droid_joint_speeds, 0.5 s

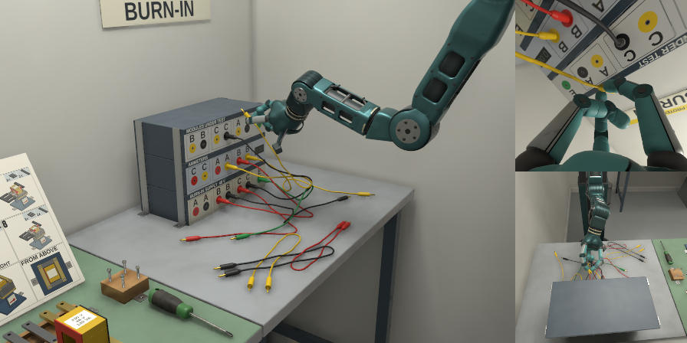R joints -2 18 93 -22 -77 -3, 677 -43 1097, 96 -15 -25, 28 35 89, 19, tips 0 29 106, 11 6 150, -10 6 150. Torso joints 836. Base. Camera -130 1079 1441, 55 -77 -34, -82 -58 -1

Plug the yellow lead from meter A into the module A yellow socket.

[-0.10, 0.54, -0.59, -0.07, -0.91, 0.18, 0.87, 0.000, 0.000, 0.000, 0.000, 0.000, 0.000, 0.000, 0.000, 0.000, 0.000, 0.000, 0.000, 0.000]
